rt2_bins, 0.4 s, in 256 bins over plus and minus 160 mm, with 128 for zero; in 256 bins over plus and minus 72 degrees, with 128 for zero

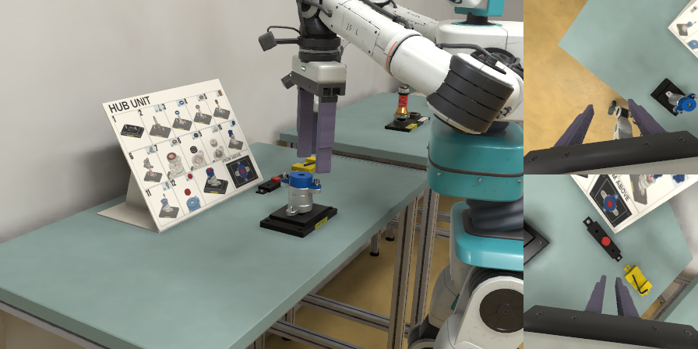R 430 -181 107, 12 -28 -95, 36 -88 30, 22. L 337 369 239, 0 -1 -100, 50 -86 1, 80. Base. Camera 182 1353 531, 23 -92 -31, -97 -25 2

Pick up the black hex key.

0 125 46 99 114 122 172 211 128 128 128 128 128 128 95 128 128 128
